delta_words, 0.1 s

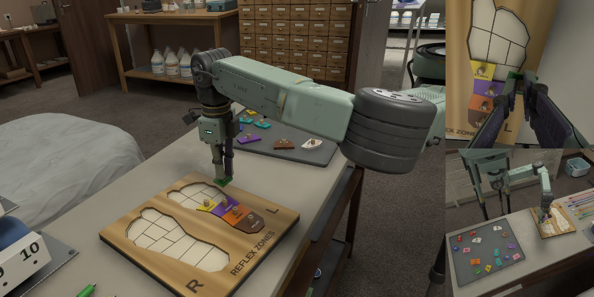R -31 420 673, 1 100 1, 45 -1 89, 10. Base. Camera 503, -3 47 88, 100 7 0

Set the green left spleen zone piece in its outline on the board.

R left 11 down 7 near 19 ccw 1 tipleft 1 close 10 B500500500
